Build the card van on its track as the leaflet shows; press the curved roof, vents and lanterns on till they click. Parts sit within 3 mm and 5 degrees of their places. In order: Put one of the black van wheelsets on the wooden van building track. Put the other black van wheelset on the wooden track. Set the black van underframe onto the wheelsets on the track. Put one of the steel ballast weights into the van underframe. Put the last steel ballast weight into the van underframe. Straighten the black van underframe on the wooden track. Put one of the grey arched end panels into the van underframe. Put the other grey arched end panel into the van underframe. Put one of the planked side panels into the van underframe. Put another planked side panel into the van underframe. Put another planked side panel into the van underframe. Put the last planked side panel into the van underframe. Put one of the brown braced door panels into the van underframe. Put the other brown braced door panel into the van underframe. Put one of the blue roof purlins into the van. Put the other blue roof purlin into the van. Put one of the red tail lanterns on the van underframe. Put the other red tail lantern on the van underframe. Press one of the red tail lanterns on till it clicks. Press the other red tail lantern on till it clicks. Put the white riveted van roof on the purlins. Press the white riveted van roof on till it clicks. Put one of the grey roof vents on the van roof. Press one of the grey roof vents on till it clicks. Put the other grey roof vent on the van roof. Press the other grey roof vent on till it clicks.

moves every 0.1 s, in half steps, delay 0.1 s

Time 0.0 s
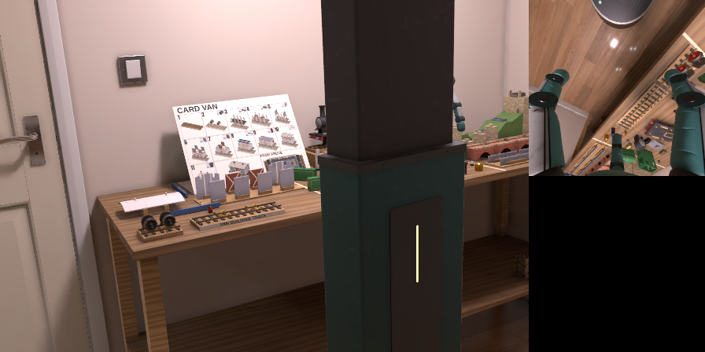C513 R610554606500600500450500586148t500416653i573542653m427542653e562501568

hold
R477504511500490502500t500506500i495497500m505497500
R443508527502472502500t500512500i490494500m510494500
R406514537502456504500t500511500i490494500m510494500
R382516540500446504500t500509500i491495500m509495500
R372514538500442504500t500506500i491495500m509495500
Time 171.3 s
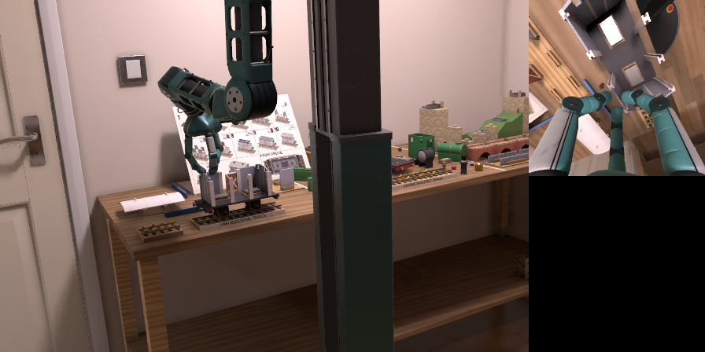C513 R460571597507600500444504417018t500483653i515509653m485508653e493523537

hold
hold
hold
R478486533501482502500t500497500i503501500m497502500
R456472566499462504500
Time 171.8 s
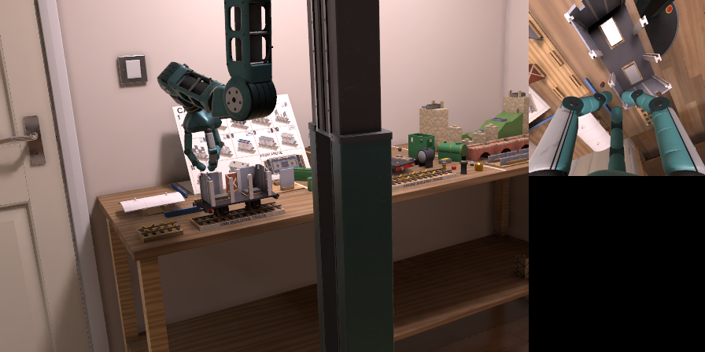C513 R459569599506600500448503415019t500482653i515509653m485509653e492523538

R438466596499448504500
R427476612499440504500
R423496619502436506500
R427518616504436505500
R435532601504444505500
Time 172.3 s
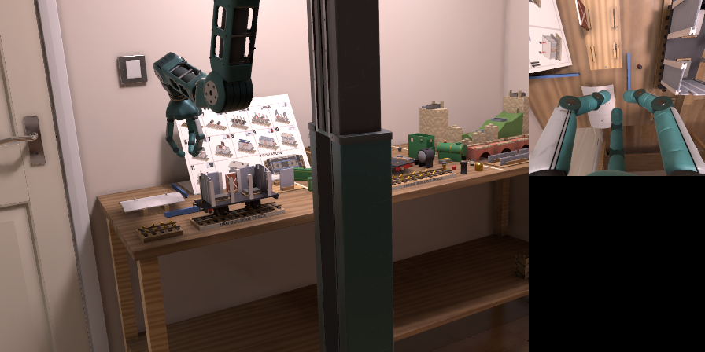C513 R441566627502600502498502400024t500480653i518510653m482510653e479518557

R447534579504456505500
R469522546503476503500
hold
R499502498501498502500
R501502496
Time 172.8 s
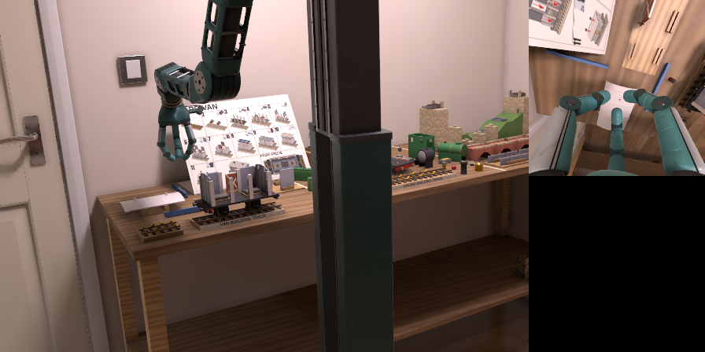C513 R433570639500600503519503402024t500480653i518510653m482510653e474514565

hold
hold
B495500502
B485500506
B474500511
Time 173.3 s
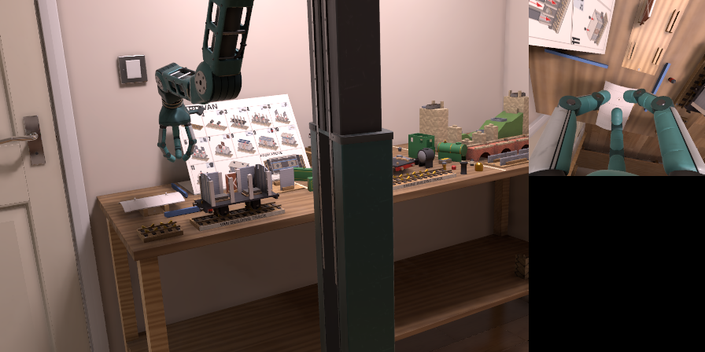C513 R434571638500600503519503402024t500480653i518510653m482510653e477515565

B464500515
R511496501501500502500 B454499519
R506498500 B446499522
B440499524
B435499525
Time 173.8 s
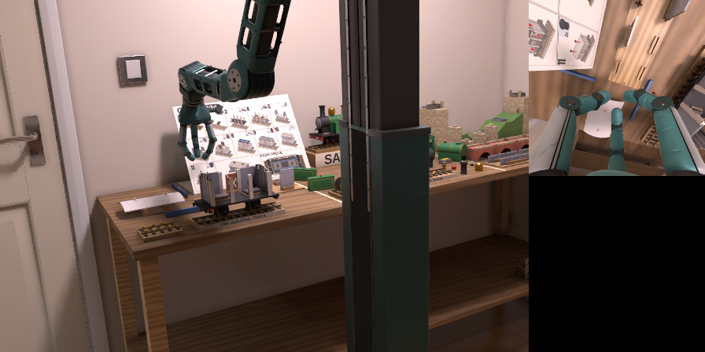C513 R453571638499600503526503403024t500480653i518510653m482510653e499515568

B432498528
B430498529
B431498528
B433498526
R498500500 B437498525
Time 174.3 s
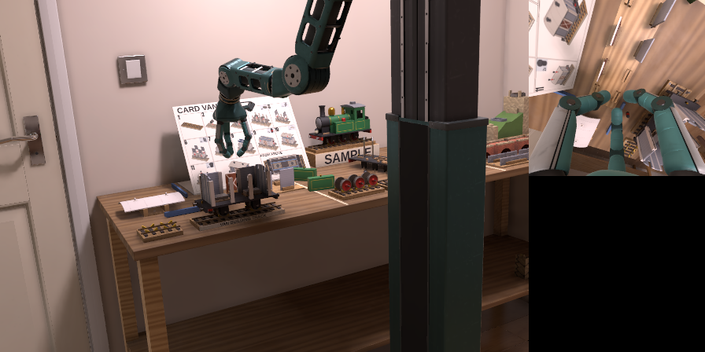C513 R478570640498600503536503407024t500480653i518510653m482510653e531515575

B442499522
B449499519
B458499516
B467499513
B477500508
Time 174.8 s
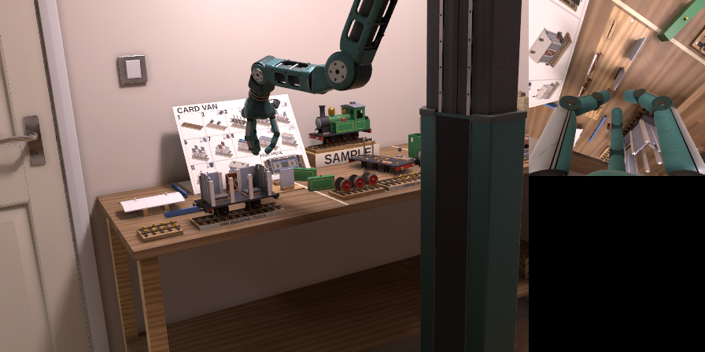C513 R495570644498600503542503409024t500480653i518510653m482510653e553515582

B488500504
hold
hold
hold
R500500500
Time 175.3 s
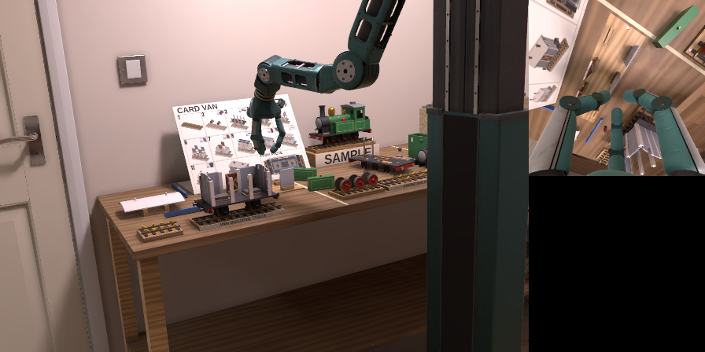C513 R497571644498600503543503410024t500480653i518510653m482510653e555515583

hold
hold
hold
hold
R496508498
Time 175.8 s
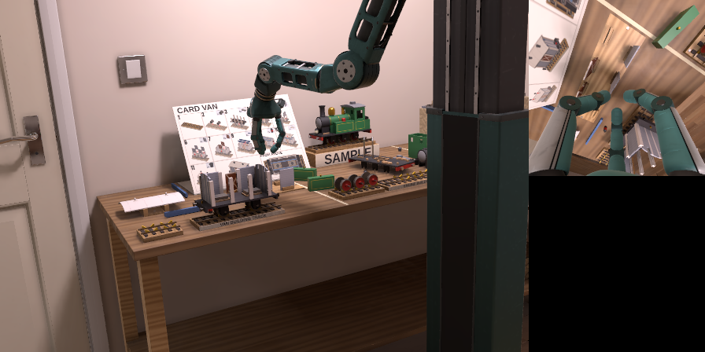C513 R497571644498600503543503410024t500480653i518510653m482510653e555515583

R492548496
R486584494500498498500
R490568494
hold
R500502500
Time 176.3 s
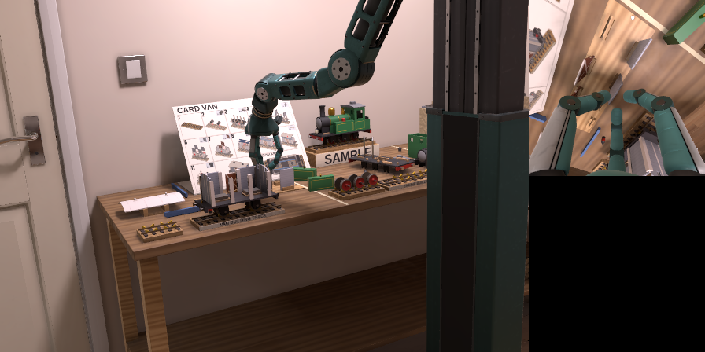C513 R495583644499600503544503410024t500480653i518510653m482510653e553513585

hold
hold
hold
R500516500t500506500i495497500m505497500
R500530500500502502500
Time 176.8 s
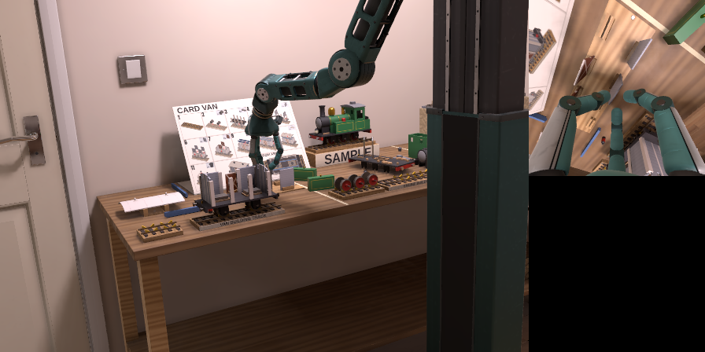C513 R495584643499600503544503410022t500481653i517510653m483510653e553513585

R500530500t500506500i495497500
R500520500t500506500i495497500m505497500
R500510500t500506500i495497500m505497500
Rt500506500i495497500m505497500
Rt500501499i499499499m506497499
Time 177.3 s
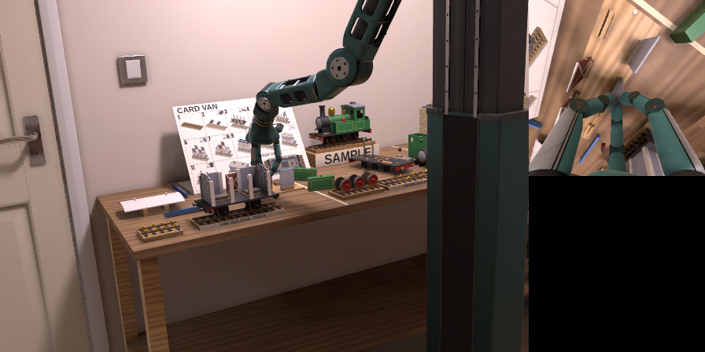C513 R495589643498600503543503410007t500489654i510506654m489506653e552513585

Rm506496499
Rt500505498i495497498m504498498
Rt500508497i493496497m505497496
hold
hold
R500482500m504498498
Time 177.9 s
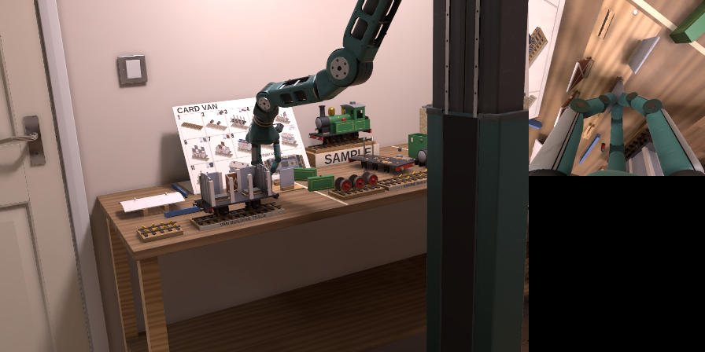C513 R495589643498600503543503410003t500489654i508505653m492505652e552513585

R500460496
R500436474498502502500
R501420448
R501410424496502504500
R500408408496504504500
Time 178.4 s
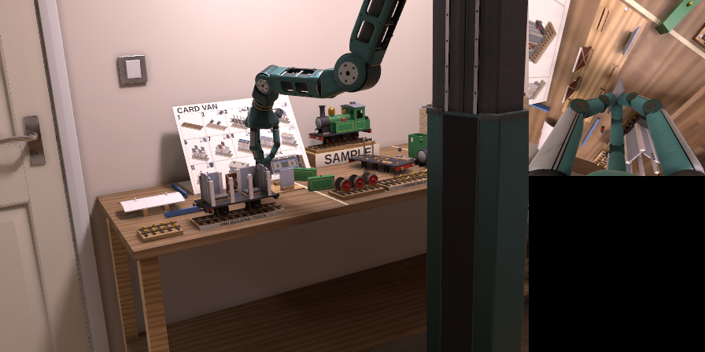C513 R495572634496600502542503409003t500489654i508505653m492505653e558517578

R498412398496502504500
R498420392494502504500
R498434384494500504500
R500448378494498504500
R500470378494496504500
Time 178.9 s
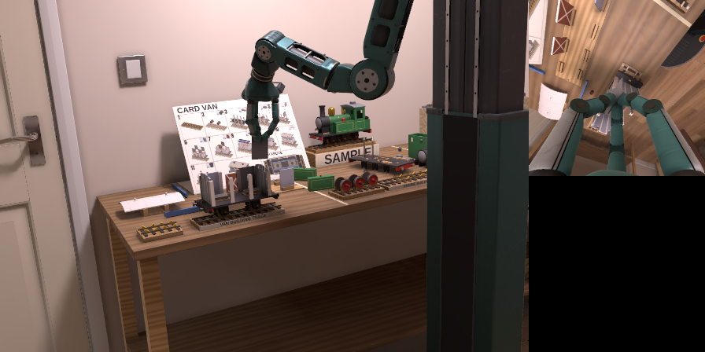C513 R495553605491600499541502409003t500489654i508505653m492505653e564520567

R500492388494496504500
R499518426494496504500
R499536468
R500530494
hold
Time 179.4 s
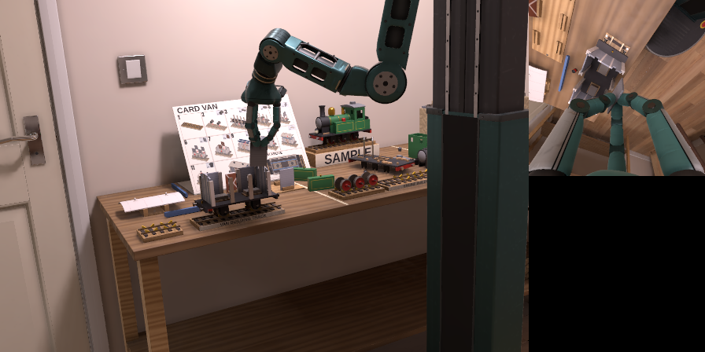C513 R495556589489599495543501410003t500489654i508505653m492505653e569522563

hold
hold
R498506500506500498500
R496510500510502498500t500508497i494498498
R498508500i494498498
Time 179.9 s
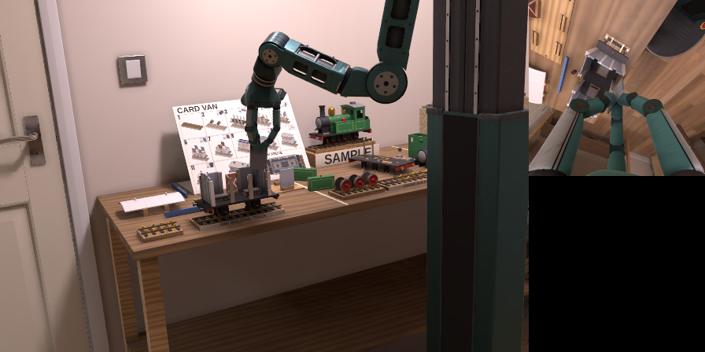C513 R494557589490599499543503410003t500489654i508505653m492505653e569522562

Ri494498497m503498498
Ri494498497
R500500500i494499497
R500500498502500500500i494499497
R500502496506500500500i494499497
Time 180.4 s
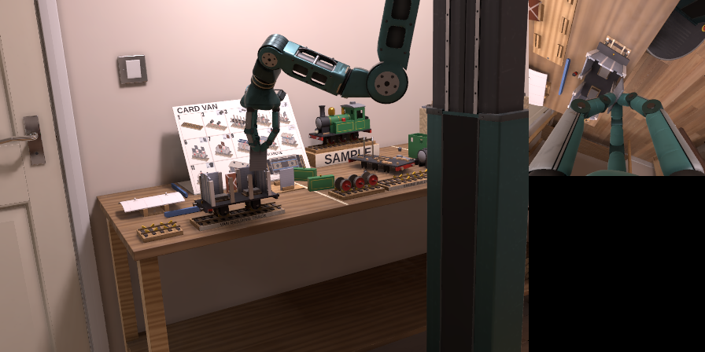C513 R494558589490599500542504409003t500489654i508505653m492505652e569522562

R502502494508500500500i494499497
Ri494499497
Ri494499497
Ri494499497
Ri494499497
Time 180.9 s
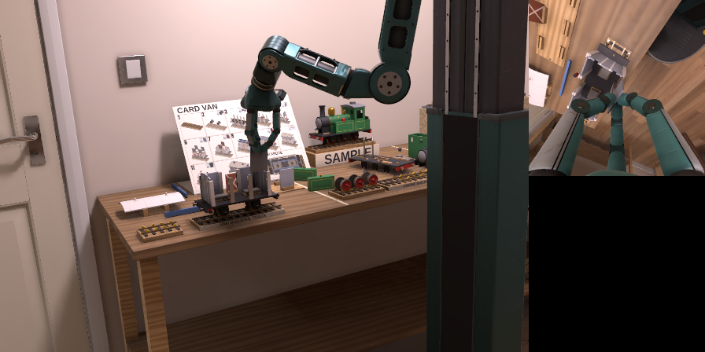C513 R495558589490599504542508410003t500489654i508505653m492505652e570522562

Ri494499497
R500500502500500502500i494499497
R502500502500500504500i494499497
R502500502500500504500i494499497
R502500500i494499498
Ri494499498
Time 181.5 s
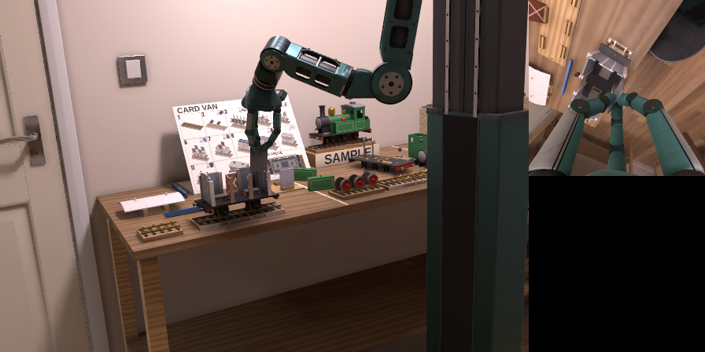C513 R495558589488599504542508410003t500489654i508505652m492505652e571522562

Ri494499498
Ri494499497
R500502500i494499497
R500504500i494499497
R500506500i494499497
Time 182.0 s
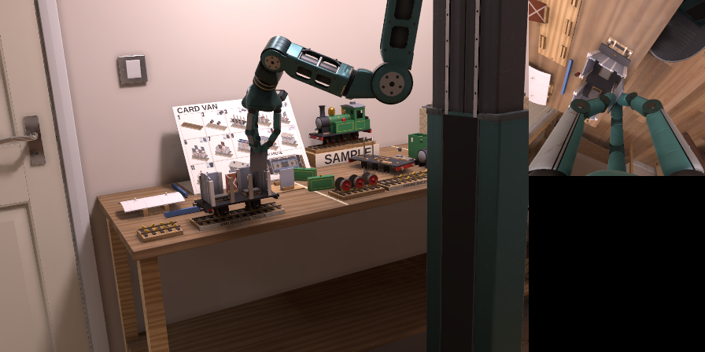C513 R495558589488599504542508410003t500489654i508505653m492505652e572522561

R500506500i494499497
R500504500i494499497
R500502500i494499497
Ri494499497
Ri494499497
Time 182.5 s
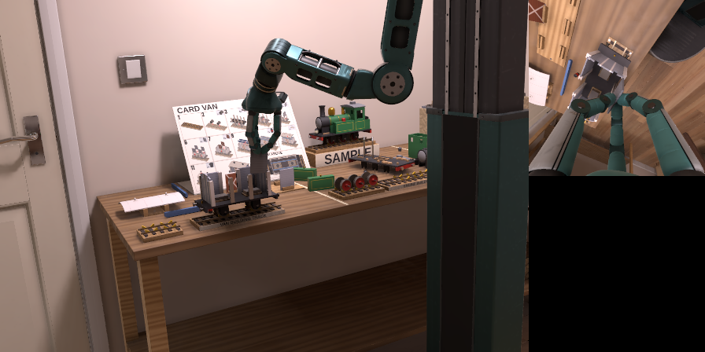C513 R495559589488599504542508410003t500489654i508505652m492505652e572522561

Ri494499498
Ri494499498
R502500500502500502500i494499498
R504500500504502502500i494499497
R504502500i494499497
